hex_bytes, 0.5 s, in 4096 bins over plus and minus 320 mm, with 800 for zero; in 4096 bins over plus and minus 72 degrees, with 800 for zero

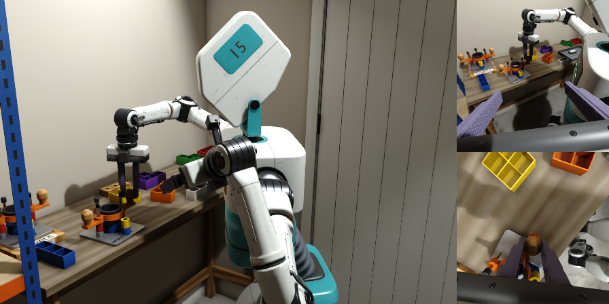R -328 576 1458, -1 100 0, 99 1 -13, 32. L -85 367 1029, -38 46 80, 85 -16 50, 128. Base. Camera 1515, 0 28 96, 100 0 0

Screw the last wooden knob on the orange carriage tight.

800800800800800807A13800800800800800800000800800800
